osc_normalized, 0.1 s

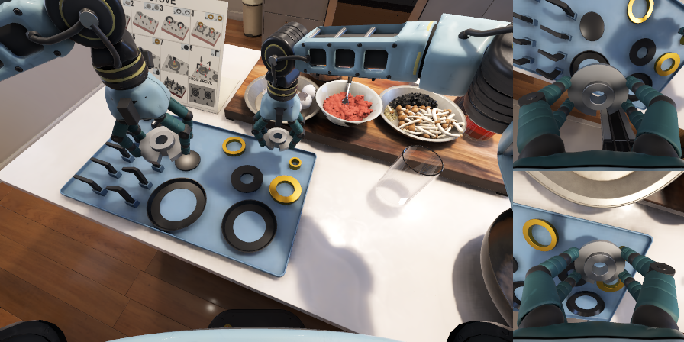R 529 -49 89, 0 0 -100, -12 -99 0, 53, tips 19 -33 130, 19 37 131, -19 37 131, -19 -33 131. L 415 172 199, 2 -3 -100, 5 -100 3, 70, tips 19 43 131, 19 -43 131, -19 -44 131, -19 42 131. Base. Head 0 55. Camera 127 2 522, 57 0 -82, 0 -100 0

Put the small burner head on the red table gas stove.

[0.000, -0.076, 0.106, 0.002, -0.002, 0.145, 0.31, 0.000, 0.000, 0.000, 0.000, 0.000, 0.000, 0.000, 0.000, 0.000, 0.000, 0.000, 0.000, 0.000, 0.000, 0.000, 0.000, 0.000, 0.000, 0.00, 0.000, 0.000, 0.000, 0.000, 0.000, 0.000, 0.000, 0.000, 0.000, 0.000, 0.000, 0.000, 0.000, 0.000, 0.000, 0.000, 0.000]
